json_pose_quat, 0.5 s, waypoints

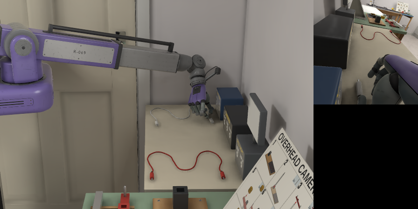R 748 -5 22, 35 -24 -91, -57 -82 0, 21, tips 16 20 106, 17 76 105, 6 36 86, -9 31 78, -19 32 70. Base. Camera 166 -1605 720, 21 91 -36, 97 -22 0
{"arm": {"position": [0.748, -0.005, 0.022], "rotation": [0.063, 0.932, -0.291, 0.208], "gripper": 0.021, "thumb": [0.016, 0.020, 0.106], "index": [0.017, 0.076, 0.105], "middle": [0.006, 0.036, 0.086], "ring": [-0.009, 0.031, 0.078], "little": [-0.019, 0.032, 0.070]}, "base": [0.000, 0.000, 0.000]}

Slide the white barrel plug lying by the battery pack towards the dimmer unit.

{"arm": {"position": [0.755, -0.009, -0.006], "rotation": [0.076, 0.914, -0.341, 0.204], "index": [0.016, 0.076, 0.105], "middle": [0.007, 0.036, 0.087], "ring": [-0.009, 0.031, 0.077], "little": [-0.018, 0.032, 0.071]}}
